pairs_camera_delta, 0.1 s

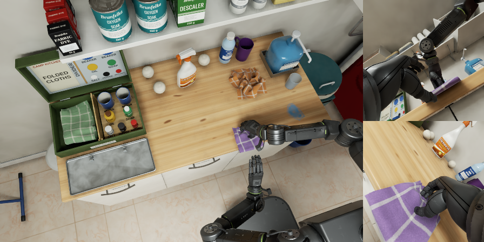R 318 60 1228, -2 35 94, -65 -72 25, 32, tips 13 17 104, 17 61 105, 3 61 105, -11 62 102, -24 63 91. L 347 185 1168, -7 -89 46, 0 46 89, 70, tips 13 2 104, 18 -80 106, 4 -80 105, -11 -81 102, -23 -80 90. Base. Camera 2077, 1 -37 -93

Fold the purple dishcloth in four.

R: position x=+4 y=+14 z=-1 rotation rx=-0.5 ry=+0.0 rz=-0.9 grip=+1 thumb thumb_x=+0 thumb_y=-1 thumb_z=+0 middle middle_x=+0 middle_y=-1 middle_z=+0 ring ring_x=+0 ring_y=+0 ring_z=+0 little little_x=+0 little_y=+0 little_z=+0 | L: position x=+0 y=+0 z=+0 thumb thumb_x=+0 thumb_y=+0 thumb_z=+0 index index_x=+0 index_y=+0 index_z=+0 middle middle_x=+0 middle_y=+0 middle_z=+0 ring ring_x=+0 ring_y=+0 ring_z=+0 little little_x=+0 little_y=-1 little_z=+0 | base forward=+0 left=+0 turn_left=+0.0
